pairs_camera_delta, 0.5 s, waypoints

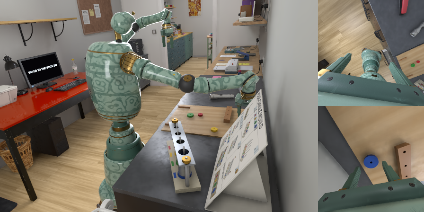R 461 54 1120, 16 85 50, -86 -13 49, 63. L 66 -448 1585, 8 92 38, 44 31 -84, 110. Base. Camera 569, -8 -92 -38

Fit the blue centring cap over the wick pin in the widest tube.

R: position x=-1 y=+21 z=+7 | L: position x=+0 y=+0 z=+0 | base forward=+0 left=+0 turn_left=+0.0
